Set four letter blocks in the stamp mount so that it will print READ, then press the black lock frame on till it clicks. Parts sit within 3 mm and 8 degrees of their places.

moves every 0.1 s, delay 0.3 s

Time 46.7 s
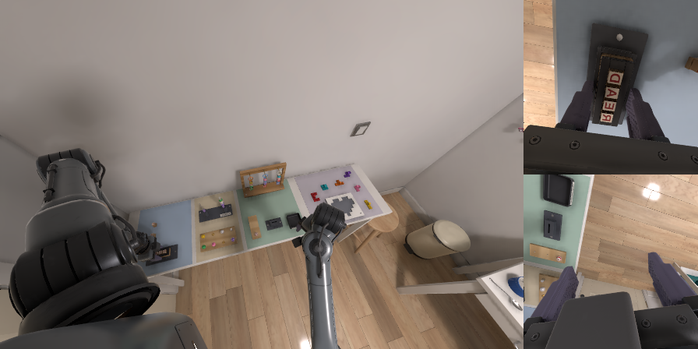C555 R545668293500600500565500424094e534640209 L374732294500600500477500597044e378590317

hold
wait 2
L500504500
L500507500
L500508500
L500510500
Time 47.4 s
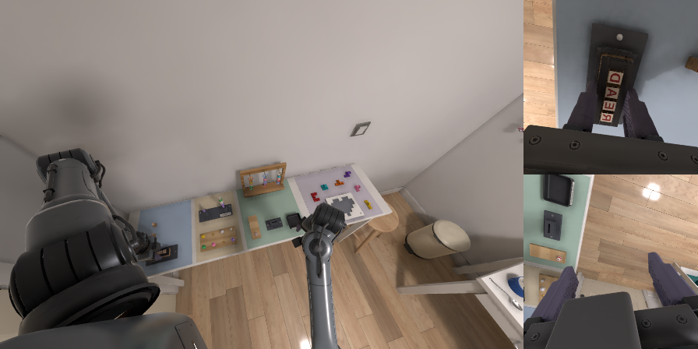C555 R545668293500600500565500424094e534640209 L374732294500600500477500597035e378590317

L500511500500500500500
L500510500
L500506500
L500502500
L500498500
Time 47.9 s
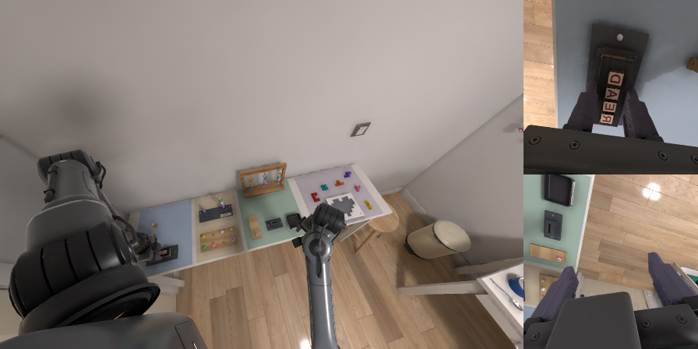C555 R545669293500600500565500424094e534641209 L374732294500600500477500597035e378590317

L500495500
hold
L500498500
L500499500
hold
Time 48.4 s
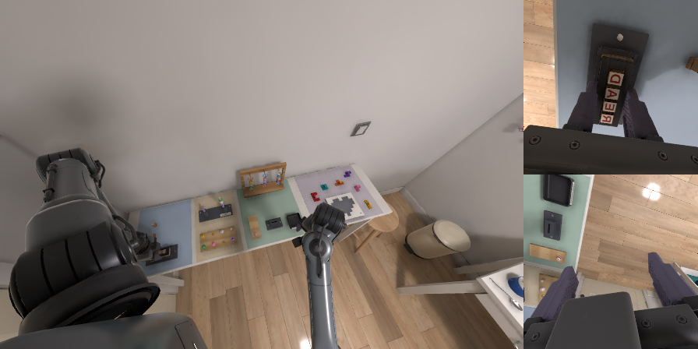C555 R545668293500600500565500424094e534640209 L374731294500600500477500597035e378589317

hold
L500502500
L500504501500500500517
hold
L500501500
hold
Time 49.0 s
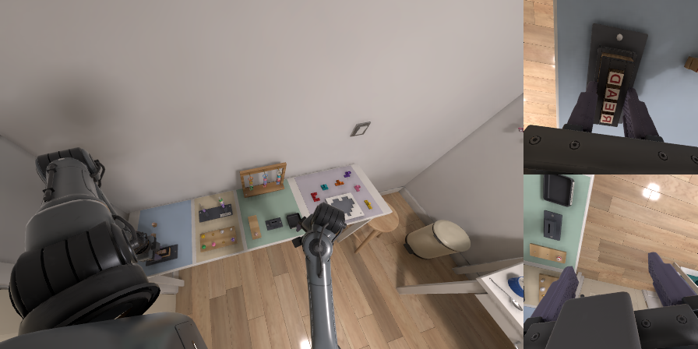C555 R545668293500600500565500424094e534640209 L374731294500600500477500597035e378589317

hold
hold
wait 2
L500490500
L500479500
L499470501
